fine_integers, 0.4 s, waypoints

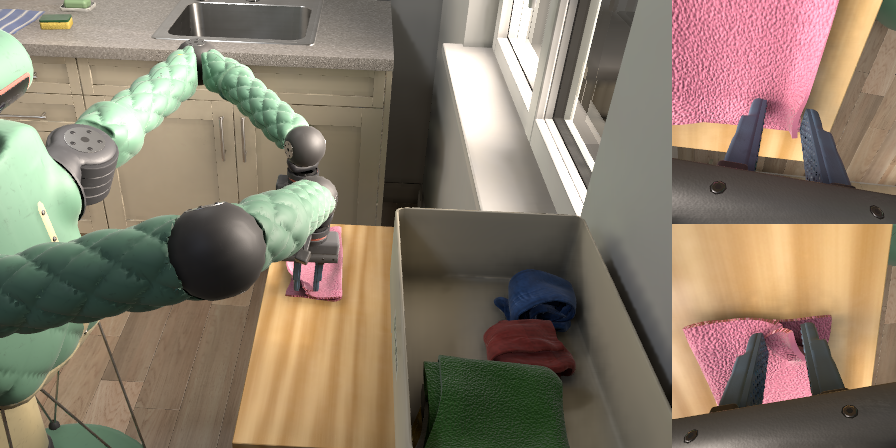R 535 296 31, -7 -2 -100, -93 -36 7, 29. L 450 487 32, -7 -2 -100, -97 -23 7, 29. Camera 897 -751 933, -23 79 -56, 96 29 3
53493,29648,3070,25399,-17498,-729,2862,44984,48661,3210,24233,-19069,-655,2925

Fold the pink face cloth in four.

52801,29356,4849,25520,-17416,-669,4063,44333,48464,4877,24316,-18966,-642,3625
